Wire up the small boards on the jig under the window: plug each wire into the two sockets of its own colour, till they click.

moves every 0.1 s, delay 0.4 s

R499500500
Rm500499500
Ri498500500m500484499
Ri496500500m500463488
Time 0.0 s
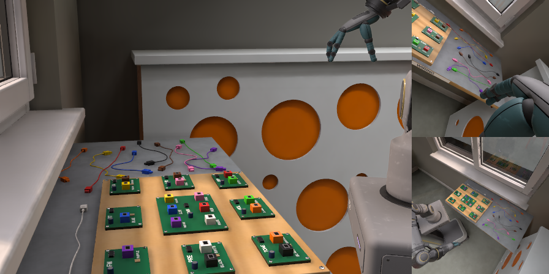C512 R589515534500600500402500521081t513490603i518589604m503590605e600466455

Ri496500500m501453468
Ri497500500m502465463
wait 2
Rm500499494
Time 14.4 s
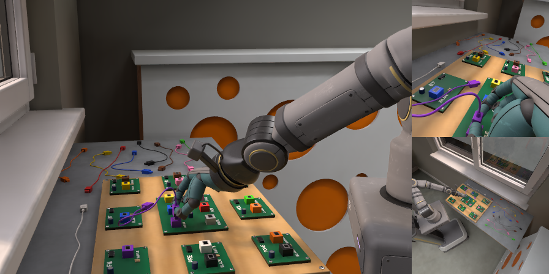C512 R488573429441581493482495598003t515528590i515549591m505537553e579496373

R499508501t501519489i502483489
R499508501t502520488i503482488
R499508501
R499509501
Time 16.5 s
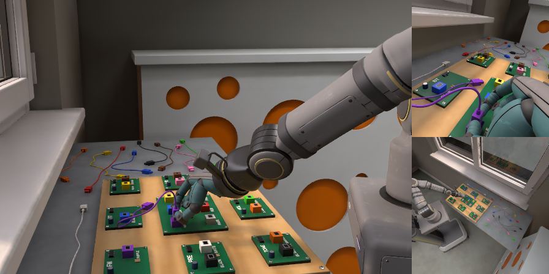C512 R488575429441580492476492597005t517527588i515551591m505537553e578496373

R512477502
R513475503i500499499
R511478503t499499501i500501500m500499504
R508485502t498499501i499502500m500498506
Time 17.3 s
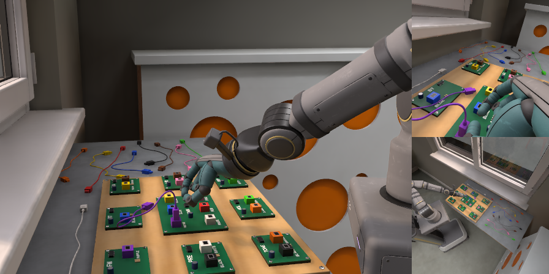C512 R492567429441580492476492597005t517526589i515552591m505537553e585491374

Rt499500500
hold
hold
hold
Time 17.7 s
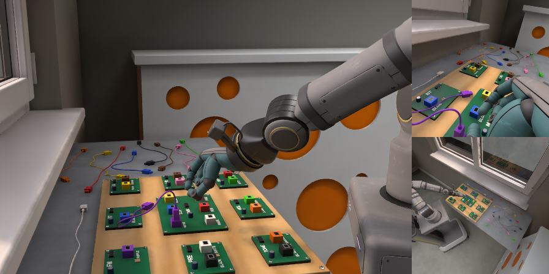C512 R493565430441580492476492597007t515525590i515554591m505536561e587490375

R499499502
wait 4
R500492501t500497500i500503500
R500482501501499499500
R499471500503498493500
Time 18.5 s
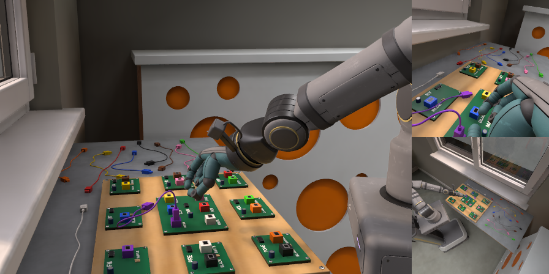C512 R493564430441580492476492597007t514525590i515554591m505537562e587490375

R498464500506496487500
R497462500509495481500
R496463501511494478500
R492467504512493477500
R487472508512493477500
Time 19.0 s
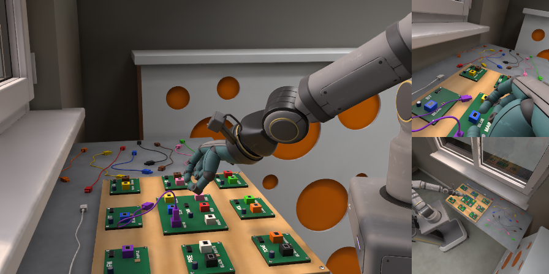C512 R493561430442581493476491597011t514523590i515556591m505537562e589489375

R481480513512493477500
R476487517512493477500
R472493519511493477500
R471497520511493476500
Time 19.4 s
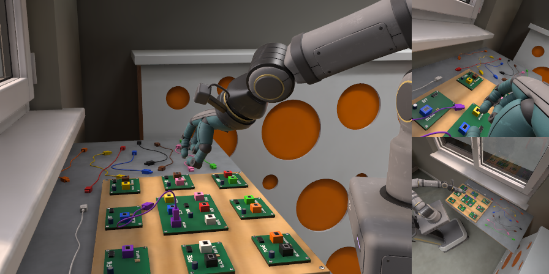C512 R493550430460592499468488594012t514522590i515557591m505537562e590487377

R470499520511494476500
R471500520512493476500
R471501520512493477500
R471502520511493477500
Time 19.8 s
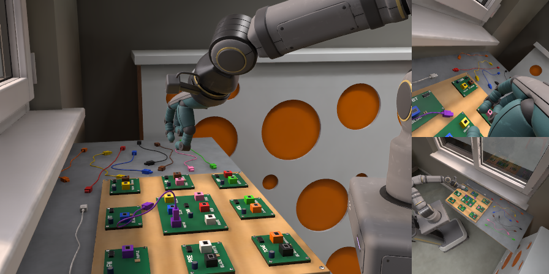C512 R487545434483598509458485589012t514522590i515557591m505537562e580485380

R472504519511493477500
R473509518511493477500
R478516514511493477500
R483524510511493477500
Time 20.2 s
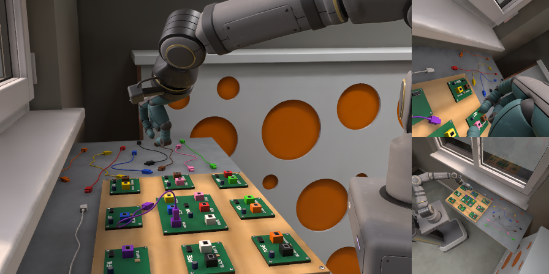C512 R479545440507598520448486584012t514522590i515557591m505537562e565488384

R489530506512493477500
R493534503512493477500
R496539501511494479500
R498543500509495481500
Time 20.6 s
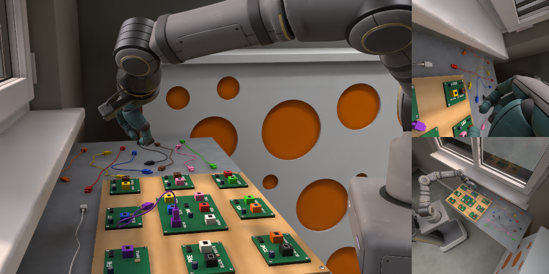C512 R472547446528590533439490579012t514522590i515557591m505537562e551494389

R500543500506496487500
R500540501
R500532501
R500524501
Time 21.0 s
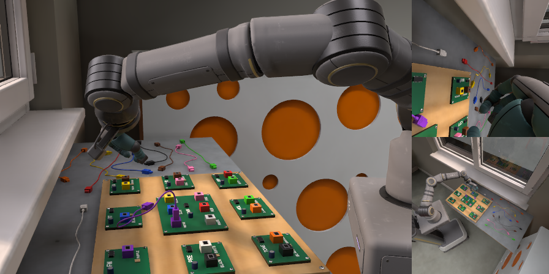C512 R469556447545576546432496574012t514522590i515557591m505537562e543504391

R501515501
hold
hold
R500501501
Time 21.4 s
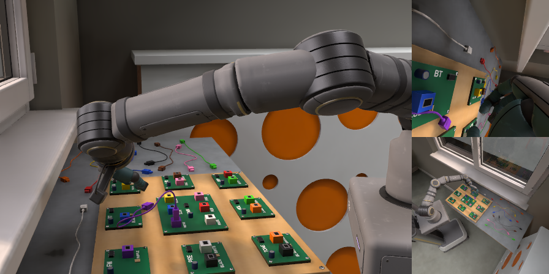C512 R469568447552568552430500571012t514522590i515557591m505537562e539513392

hold
hold
R503505504
R507509507
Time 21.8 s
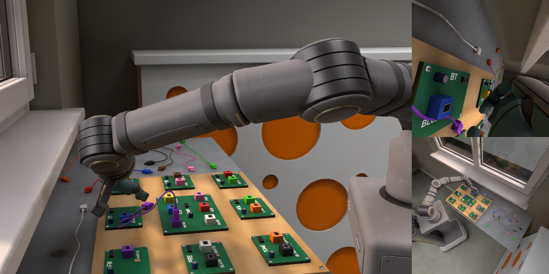C512 R469572447552568552430500571012t514522590i515557591m505537562e539515392

R510514510
R511515511
R510514510
R508512508
R506510506
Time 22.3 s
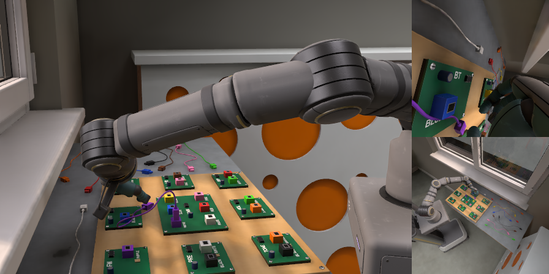C512 R470573448552568551430500571012t514522590i515557591m505537562e539515392

R505509505
hold
hold
R501502502
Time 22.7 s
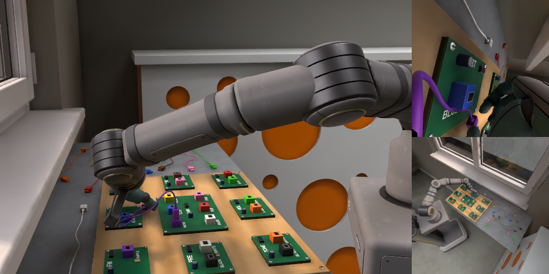C512 R473577451552568551430500571012t514522590i515557591m505537562e540516391

hold
Ri499500501
Rt501499501
Rt501502501i500498501
Rt501504501i501496501
Ri501495500
Ri501495500
R501502501t501502500i501495500
Rt501502500i499500500
